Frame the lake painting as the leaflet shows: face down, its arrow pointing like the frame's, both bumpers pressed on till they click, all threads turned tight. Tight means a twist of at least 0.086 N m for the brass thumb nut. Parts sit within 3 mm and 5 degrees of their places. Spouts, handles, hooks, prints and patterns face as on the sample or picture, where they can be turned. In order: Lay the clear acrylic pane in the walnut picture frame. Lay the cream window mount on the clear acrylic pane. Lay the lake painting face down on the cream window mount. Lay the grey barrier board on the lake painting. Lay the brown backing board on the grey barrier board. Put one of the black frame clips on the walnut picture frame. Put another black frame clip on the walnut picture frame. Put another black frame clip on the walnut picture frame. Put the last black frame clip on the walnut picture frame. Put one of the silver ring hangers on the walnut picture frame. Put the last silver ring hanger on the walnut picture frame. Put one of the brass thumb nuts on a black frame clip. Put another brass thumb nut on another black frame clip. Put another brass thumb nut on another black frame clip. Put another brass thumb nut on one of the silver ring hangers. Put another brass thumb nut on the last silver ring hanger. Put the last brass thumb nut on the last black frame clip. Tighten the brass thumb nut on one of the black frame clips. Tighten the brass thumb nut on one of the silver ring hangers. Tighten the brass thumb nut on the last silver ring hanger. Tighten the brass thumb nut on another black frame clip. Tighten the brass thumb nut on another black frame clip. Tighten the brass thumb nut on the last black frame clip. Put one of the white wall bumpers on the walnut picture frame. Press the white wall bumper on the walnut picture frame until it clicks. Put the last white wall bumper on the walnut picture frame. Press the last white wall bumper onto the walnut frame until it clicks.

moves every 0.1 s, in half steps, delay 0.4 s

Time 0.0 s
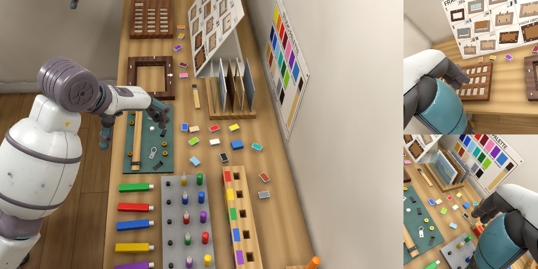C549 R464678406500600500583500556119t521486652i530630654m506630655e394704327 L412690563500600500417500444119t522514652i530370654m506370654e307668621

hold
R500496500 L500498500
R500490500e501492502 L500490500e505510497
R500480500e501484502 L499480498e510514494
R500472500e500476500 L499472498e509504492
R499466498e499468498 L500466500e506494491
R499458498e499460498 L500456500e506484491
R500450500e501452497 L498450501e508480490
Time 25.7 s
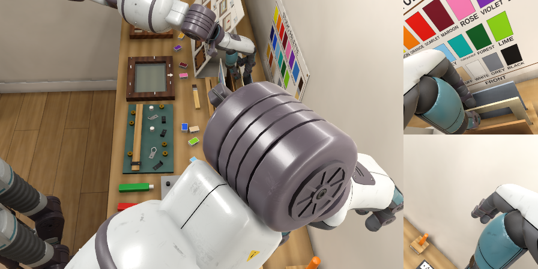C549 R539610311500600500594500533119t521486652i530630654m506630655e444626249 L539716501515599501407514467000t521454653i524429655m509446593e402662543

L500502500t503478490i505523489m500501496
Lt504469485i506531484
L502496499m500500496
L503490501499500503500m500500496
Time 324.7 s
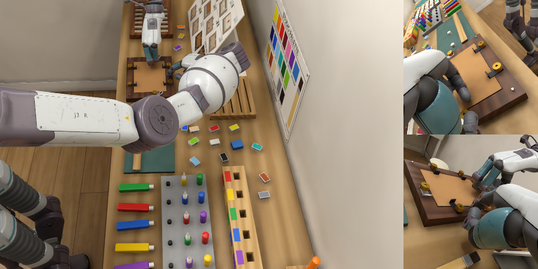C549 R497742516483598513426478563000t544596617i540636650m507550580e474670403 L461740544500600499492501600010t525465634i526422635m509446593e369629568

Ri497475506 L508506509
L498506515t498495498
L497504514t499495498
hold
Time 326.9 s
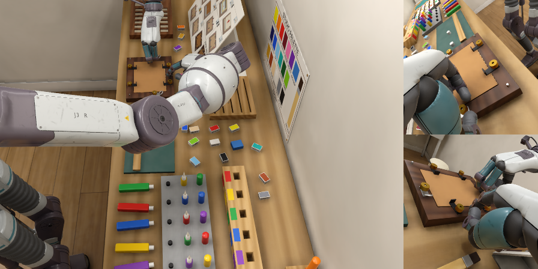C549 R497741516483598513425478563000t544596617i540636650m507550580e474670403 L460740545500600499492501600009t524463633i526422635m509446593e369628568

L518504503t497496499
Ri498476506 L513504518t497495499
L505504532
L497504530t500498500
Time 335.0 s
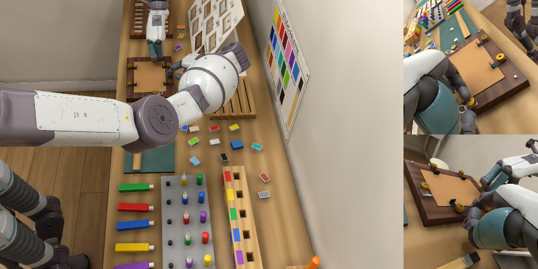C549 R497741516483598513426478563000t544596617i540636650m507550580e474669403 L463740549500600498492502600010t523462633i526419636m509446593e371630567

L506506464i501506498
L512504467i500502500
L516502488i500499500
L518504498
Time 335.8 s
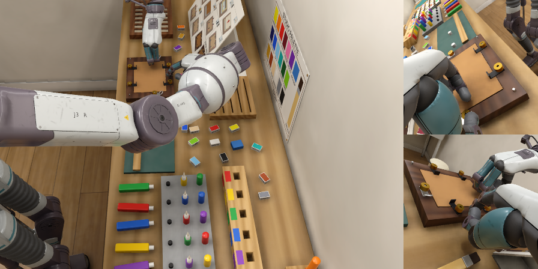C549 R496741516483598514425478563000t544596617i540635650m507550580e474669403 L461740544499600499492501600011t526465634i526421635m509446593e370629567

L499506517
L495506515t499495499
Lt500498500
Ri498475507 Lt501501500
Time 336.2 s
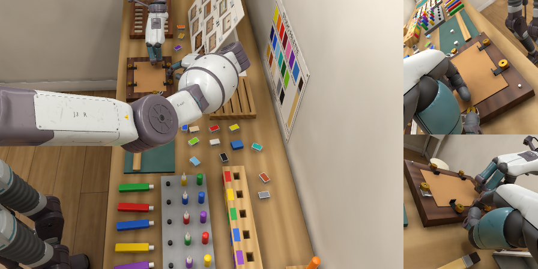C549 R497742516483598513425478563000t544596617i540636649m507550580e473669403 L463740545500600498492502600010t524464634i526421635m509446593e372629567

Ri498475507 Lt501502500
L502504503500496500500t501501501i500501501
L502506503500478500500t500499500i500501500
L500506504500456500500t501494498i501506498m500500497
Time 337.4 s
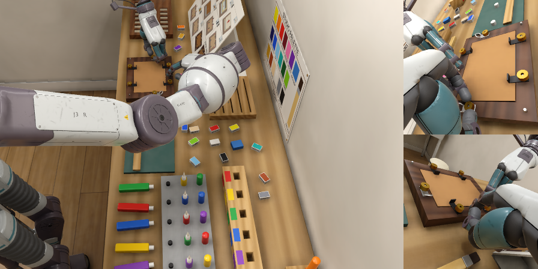C549 R497741516483598513426478563000t544596617i540636650m507550580e474669403 L462740547500600499434501576006t524461633i527423636m509446593e355625570

Lt501492496i501507496m500500497
Lt502487494i502512493m500501496
Lt502486494i502512493m500500496
L502504503500502500500t502486494i502513493m500500496
L502504503500518500500m500500496
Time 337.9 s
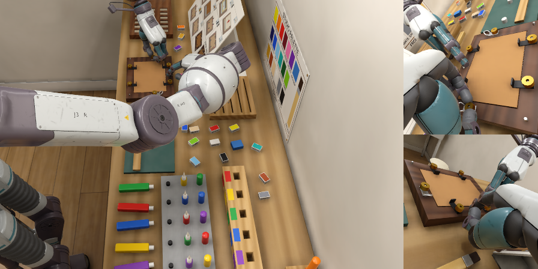C549 R497742516483598513426478563000t544596617i540636650m507550580e474669403 L462740547501600499432502573002t524459633i527427636m509446593e354625570

L504504502500536500500m500500496e531508500
L503506501499544503500m500500496
L503506501499544503500
L503504501500544500500m500500496
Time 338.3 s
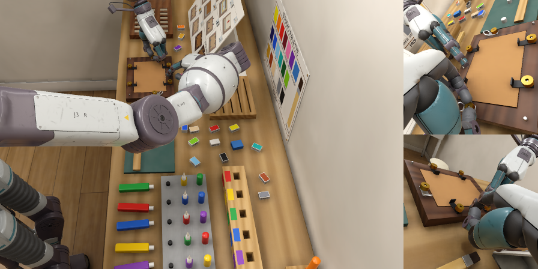C549 R497741516483598513426478563000t544596617i540636650m507550580e474669403 L462740547501600499433502575000t524457633i527427635m509446588e355625569

Ri497474506 L502504499500544500500
L502506499499544503500
L502506499499546503500i503514492m500499498
L502506499501546502500
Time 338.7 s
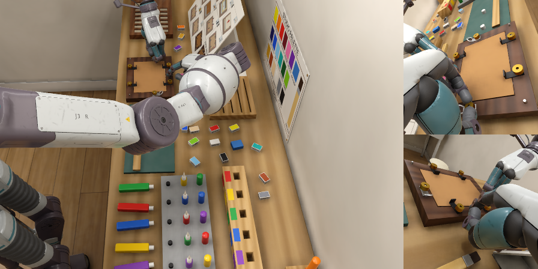C549 R497742516483598513426478563000t544596617i541636650m507550580e474670403 L463740547501600498461502592000t526457633i527427635m509446583e363628569

L500506500501544502500
L500506500501544502500
L500506500501542502500
L501506502501526502500e529498494
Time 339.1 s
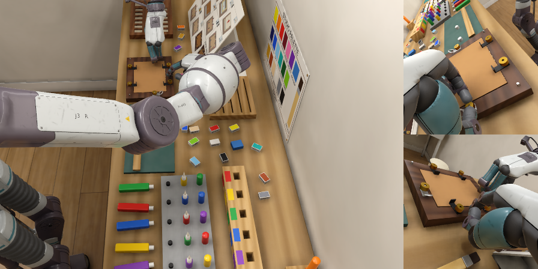C549 R497742516483598513425478563000t544596617i540636650m507550580e474670403 L463740547501600498494502600000t526456633i527427635m509446580e372630567

hold
hold
hold
Lt499493497i501507496
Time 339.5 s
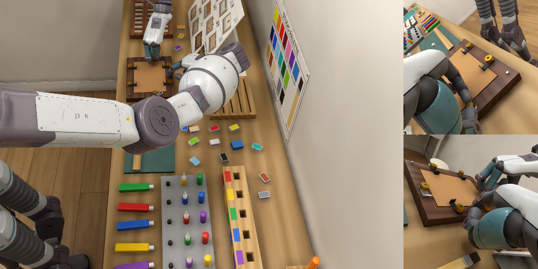C549 R497742516483598513425478563000t544596617i540636650m507550580e474670403 L463740546500600498524502597000t527457633i527427635m509445579e380631565

Ri498475506 Lt501500500i500501500
Lt500501500i500499500
Lt500501500
Lt499501500i500499500
Lt500501500i500499500
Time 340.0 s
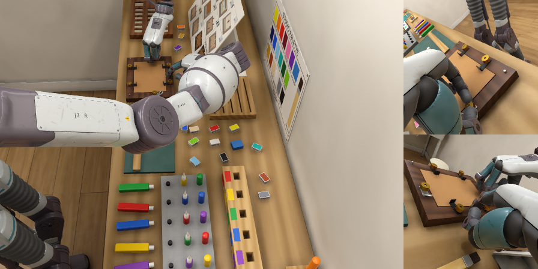C549 R497742516483598513425478563000t544596617i540636650m507550580e474670403 L463740546500600499525501597000t527457633i527427635m509445579e380631565

Lt500503500i500497500
Lt500503500
hold
Lt499500500m500501505
L502502503500492500500t498500500m500501508
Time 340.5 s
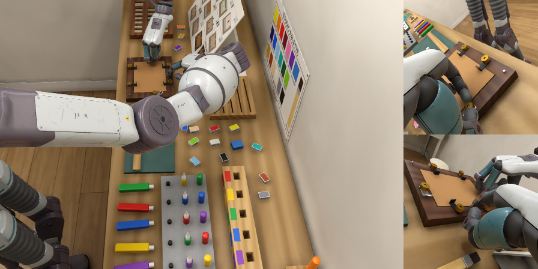C549 R497742516483598513426478563000t544596617i540636650m507550580e474670403 L462740546500600499525501597004t527459633i527425636m509445579e380631565

L502502503498476501500m500501510
L502502503498458501500m500500508
L502504503500440500500m500499505
L501504506500428500500m500499503
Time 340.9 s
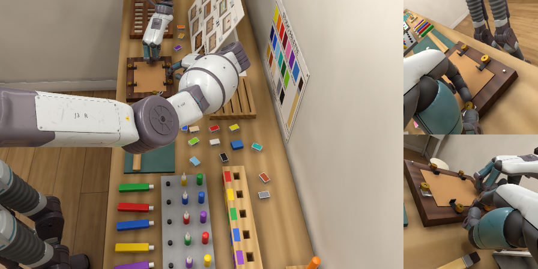C549 R497742516483598513425478563000t544596617i540636649m507550580e474670403 L463740546500600499523501597006t526461633i527423636m509446584e379631565

Ri497476507 L500504504497424499500
L500504504499428498500t499500500
L501502506499436498500m500500501
L500502504498448497500
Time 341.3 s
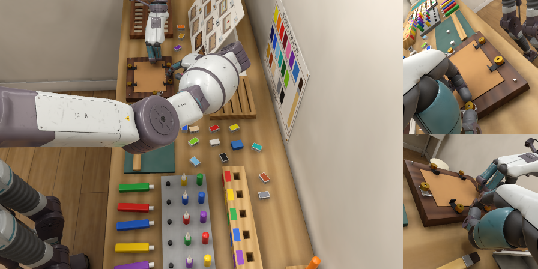C549 R497741516483598513425478563000t544596617i540636650m507550580e474670403 L463740547499600499481501598007t525461633i527423636m509446592e369629568

Ri498476506 L502506503498464497500
L502506503499480498500t500497501i500504500
Lt500495500i500505500
Ri498476506 L502504503500498500500i500505500
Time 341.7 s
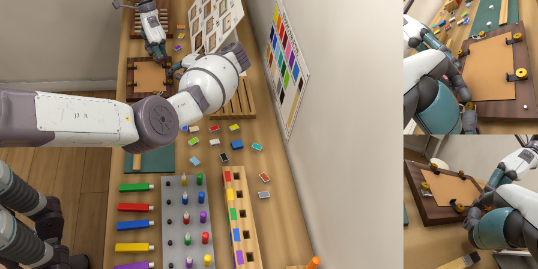C549 R497741516483598513425478563000t544596617i540637650m507550580e474670403 L462740547500600498438501579007t524461633i527423636m509446593e356626570

Ri498476506 Lt500499500i500501500
Lt501496498i501505497m500500498
Lt501491495i502510494m500501496
Lt502487493i503514492
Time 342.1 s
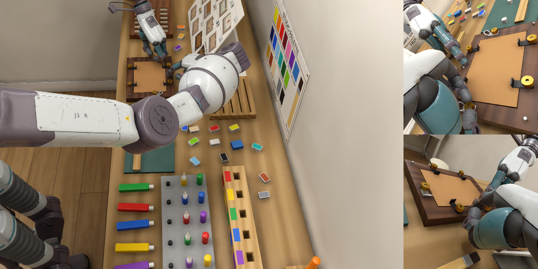C549 R497741516483598513425478563000t544596617i540636650m507550580e474670403 L462740547501600498431502573002t524458633i527426636m509446593e354625570

Lm500500496
Ri498475505 L501504502500510500500t502487494i503514493m500500496
L503504501500528500500i502514493m500500496
L502504499500540500500m500500496e536508497
L502504499501546502500m500500496
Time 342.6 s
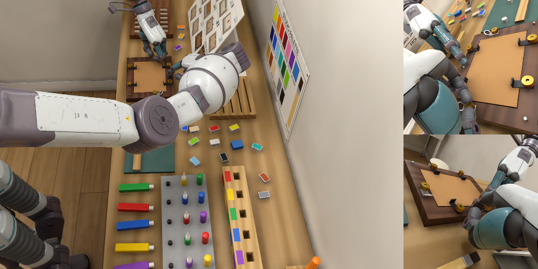C549 R497742516483598514425478563000t544596617i540636650m507550580e474670403 L462740547501600498431502573000t525457632i528427635m509446589e354625570

Ri498474506 L502504499499546503500
L502506499499546503500m500500496
L503506501501546502500
L500506500501544502500
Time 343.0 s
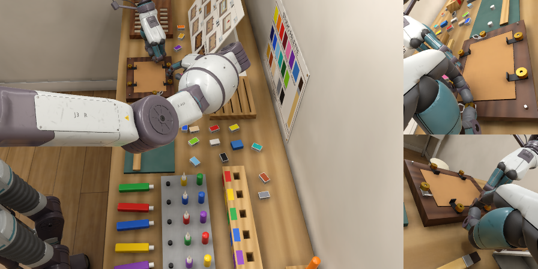C549 R497742516483598513425478563000t544596617i540636649m507550580e473669404 L463740547501600499453502588000t526457633i528428636m509446584e360626569

L500506500498544501500m500498498
Ri497474507 L500506500498546501500
Ri497473507 L503506501501546502500
L503506501501546502500
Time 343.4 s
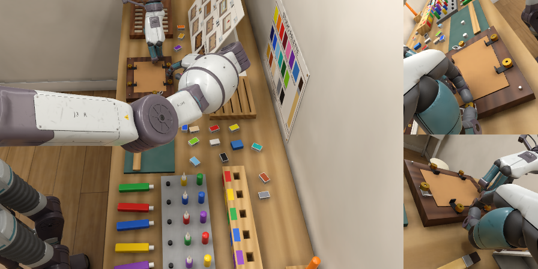C549 R497742516483598513426478563000t544596617i540636649m507550580e473669404 L463740547500600499484501599000t526457633i528428636m509446580e369629568

Ri498474507 L503506501501536502500
hold
hold
hold
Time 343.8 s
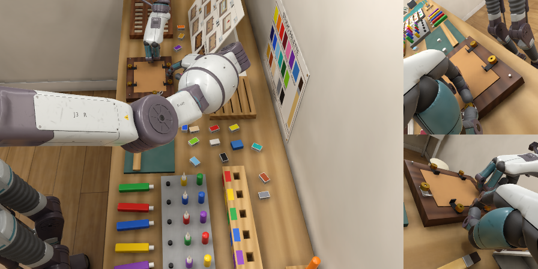C549 R496742516483598513426478563000t544596617i540636649m507550580e473669403 L462740546500600498518502598001t528457633i528428636m509444578e377631565

Lt498493497i500507496
Lt501500500i500501500
Lt500501500i500499500
hold
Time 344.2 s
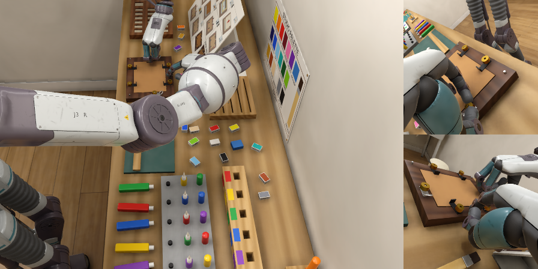C549 R497741516483598514425478563000t544596617i540636650m507550580e473669403 L462740546500600498525502597001t528457633i528428636m509444578e380631565

Lt499501500i500498500
Lt499501500
Ri498475506 Lt499503500i500496500
Lt500503500i500497500
Lt500503500i500498500
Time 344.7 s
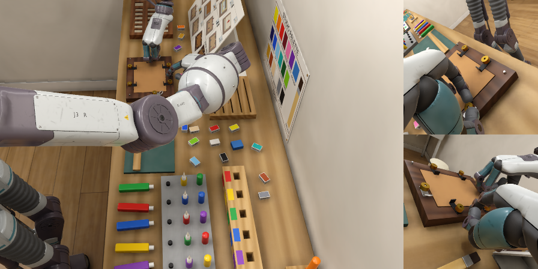C549 R497741516483598514426478563000t544596617i540636650m507550580e473669403 L462740546499600499525502597004t528460633i528426636m509444578e380631565

Lt499501500i500499500m500501504
L502504503500492500500t497499500i499500500m500502508
L502502503498478501500m500502509
L500502504498458501500m500501509
L502504503500440500500t499499500m500500507e446486515
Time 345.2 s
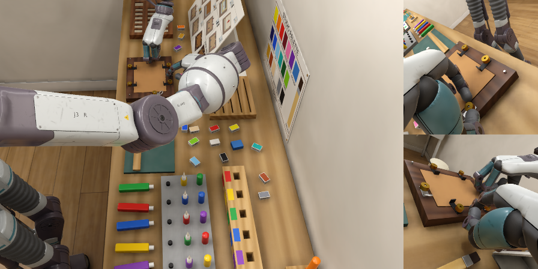C549 R497741516483598513425478563000t544596617i540636650m507550580e473669403 L462740546499600499525501597009t528463633i528423636m509444579e380631565

L501504506500428500500
L501504506499426498500
L500502504498428497500t499500500
L500502504498434497500
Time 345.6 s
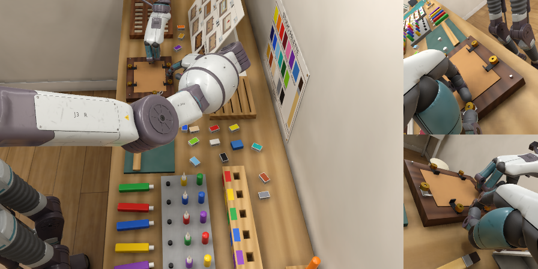C549 R497741516483598513425478563000t544596617i540636650m507550580e474669403 L463740546499600499496501600006t525461633i527423636m509446590e372630567

L500504504499448498500
L501506502499464498500
Ri497476505 L501506502499480498500t500497500i500504500
Lt500495500i500506500
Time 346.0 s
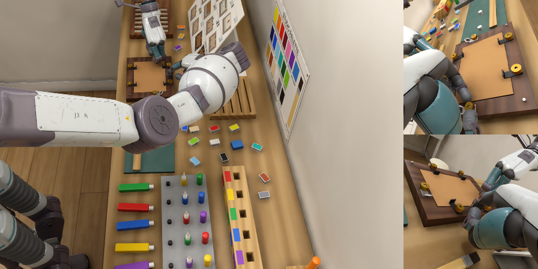C549 R497741516483598513426478563000t544596617i540636650m507550580e474670403 L462740547500600499446501584006t524461633i527423636m509446592e358626569

hold
Lt500501500i500501499
Lt501495497i501506496m500500499
Ri498474506 Lt501489494i502512493m500500496
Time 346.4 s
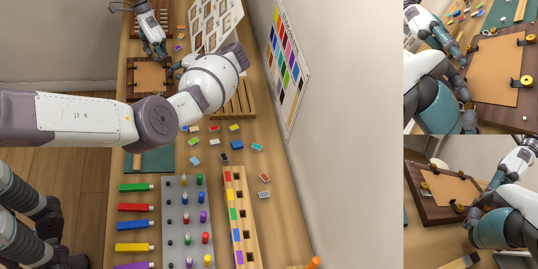C549 R497742516483598513425478563000t544596617i540636649m507550580e474670403 L462740547501600499432501573003t524459633i527425636m509446592e354625570

Lt502485492i503515491
Ri498474507 Lt502486493i503514492m500500496
L504504502500510500500t502485493i503515492m500500496
L504504502500528500500m500500496
L504504502498540501500m500500496
L503504501499544503500m500500496
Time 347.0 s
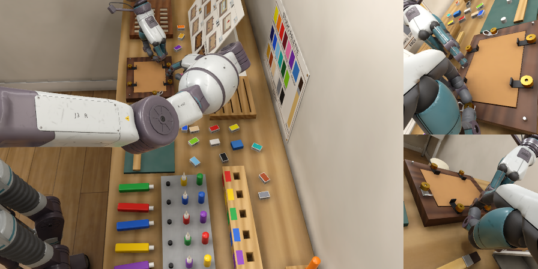C549 R497742516483598513425478563000t544596617i540636649m507550580e474670403 L462740547501600499432502573000t524457632i527427635m509446589e354625570

L503506501501544502500e545508496
L503506501501546502500t500488494i503514492m500500496
Ri497474507 L502506499499546503500t500487494m500499497
L502506499499544503500t499486493i503515491
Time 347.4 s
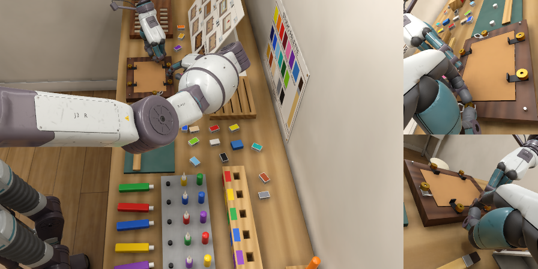C549 R497742516483598513425478563000t544596617i540636649m507550580e474670403 L462740547501600498449502586000t526457633i527427635m509446584e360627569

L502506499501544502500i503515492m500498498
L502506499501546502500m500499499
L502506499499546503500
L502506499499544503500
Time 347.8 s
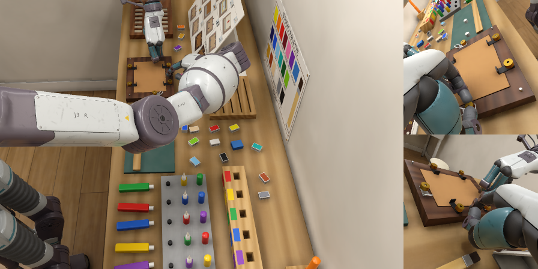C549 R497742516483598513425478563000t544596617i540636649m507550580e474669403 L463740547500600498481502598000t527457633i527427635m509445580e369629568

L503506501501536502500
hold
hold
hold
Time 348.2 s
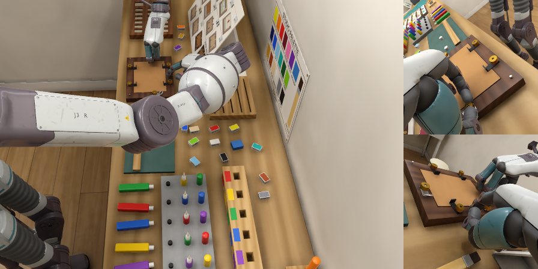C549 R497742516483598514425478563000t544596617i540636650m507550580e474670403 L462740546500600498514502599001t527457633i529427636m509444579e378631566

Ri498474506 Lt498492496i500508496
Lt500499500i500501500
Lt500501500i500499500
hold
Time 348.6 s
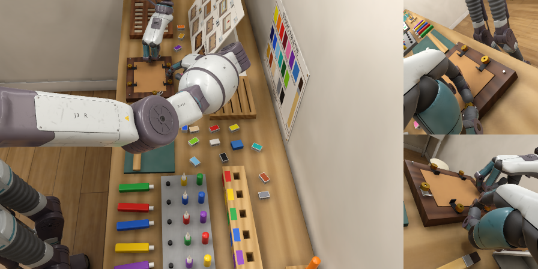C549 R497741516483598514425478563000t544596617i540636650m507550580e474670403 L462740546499600499526501597001t528457633i529427636m509444579e380631565

Lt500502500i500498500
L504506502i500498500
Lt500504500i500496500
Ri498475506 Li500497500
hold
